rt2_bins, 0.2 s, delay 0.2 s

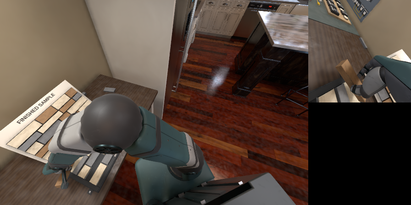R 226 531 931, 8 -1 -100, 21 98 0, 12, tips 15 28 124, 16 65 126, 6 45 63. Base. Camera 10 149 1573, 57 -20 -80, -33 -94 0

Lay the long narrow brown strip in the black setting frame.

0 145 118 126 131 132 114 255 128 128 128 128 128 128 128 128 128 128 128 128
